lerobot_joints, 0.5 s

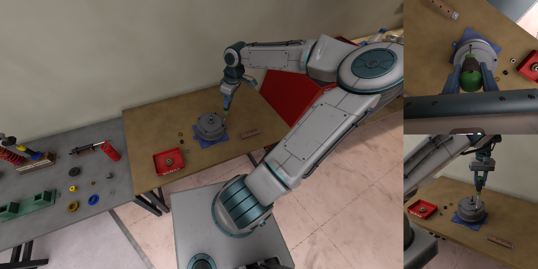R joints 70 47 83 113 -50 70 -13, 487 -99 281, -2 0 -100, -71 71 1, 31. Torso joints 597. Base. Head -12 55. Camera -7 134 797, 55 -12 -82, -22 -98 0
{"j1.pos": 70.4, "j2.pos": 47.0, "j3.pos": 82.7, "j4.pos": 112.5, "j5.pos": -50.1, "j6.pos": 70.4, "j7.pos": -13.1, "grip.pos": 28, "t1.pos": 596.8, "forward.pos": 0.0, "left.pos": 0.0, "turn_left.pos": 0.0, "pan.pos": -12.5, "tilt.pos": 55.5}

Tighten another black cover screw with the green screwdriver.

{"j1.pos": 71.9, "j2.pos": 59.3, "j3.pos": 92.9, "j4.pos": 113.7, "j5.pos": -61.1, "j6.pos": 80.4, "j7.pos": -74.5, "grip.pos": 20, "t1.pos": 596.6, "forward.pos": 0.0, "left.pos": 0.0, "turn_left.pos": 0.0, "pan.pos": -12.4, "tilt.pos": 55.5}
